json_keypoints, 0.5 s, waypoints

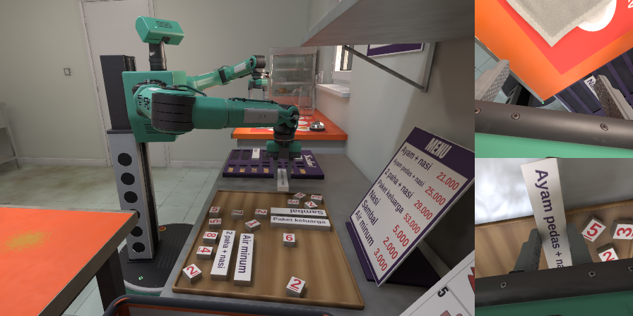R 544 -414 76, 0 -1 -100, 99 -15 0, 33. L 521 240 255, 0 0 -100, 56 -83 0, 110. Base. Camera 376 -1247 424, 2 95 -32, 100 -2 -2
{"right": {"points": [544.5, -413.6, 196.4, 518.1, -410.6, 76.4, 570.6, -418.3, 76.4]}, "left": {"points": [521.1, 240.9, 375.0, 557.0, 186.5, 255.0, 484.2, 294.2, 254.9]}, "base": [0.0, 0.0, 0.000]}

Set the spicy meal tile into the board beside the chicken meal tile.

{"right": {"points": [591.9, -220.8, 195.7, 571.0, -218.0, 75.6, 613.7, -223.9, 75.8]}, "left": {"points": [521.1, 241.9, 374.1, 557.0, 187.4, 254.2, 484.2, 295.2, 254.0]}}
